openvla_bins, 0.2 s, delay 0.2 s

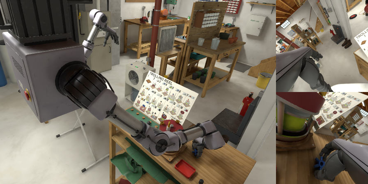R 335 342 1038, -7 86 51, 3 -51 86, 47, tips 15 16 125, 23 78 126, 5 77 125, -11 40 67, -27 37 60. L -200 -357 1341, -7 86 51, -73 30 -61, 96, tips 15 12 123, 26 -105 124, 5 -106 125, -16 -106 122, -40 -102 103. Base. Camera 805, 7 -86 -51

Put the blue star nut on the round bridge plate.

128 128 128 128 128 128 94 128 129 128 128 127 128 128 126 128 128 128 128 128 128 128 128 128 128 128 128 128 255 128 128 128 128 128 128 128 128 128 128 128 128 128 128 128 128 128 128
